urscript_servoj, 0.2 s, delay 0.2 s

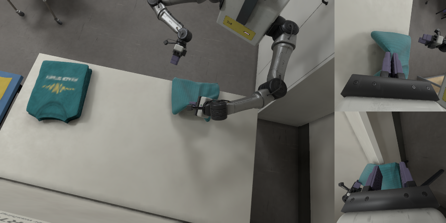R joints 49 60 -70 140 11 -69 -21, 459 -200 10, 83 20 -53, -51 -14 -85, 45. L joints 89 22 -75 56 -63 78 -25, 680 76 154, -2 -68 -73, -85 -38 37, 5. Torso joints 144. Base. Camera 1088 184 1138, -29 -18 -94, -61 79 3
servoj([0.8493, 1.0404, -1.2186, 2.4437, 0.1930, -1.2120, -0.3614]) # right
rq_move(134) # right
servoj([1.5454, 0.3785, -1.3023, 0.9828, -1.1047, 1.3642, -0.4405]) # left
rq_move(243) # left
set_torso([0.144])
set_base([0.000, 0.000, 0.0000])

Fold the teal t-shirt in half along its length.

servoj([1.5897, 0.3941, -1.2984, 1.0396, -1.1194, 1.3617, -0.3941]) # left
rq_move(237) # left
set_base([0.000, 0.000, -0.0005])
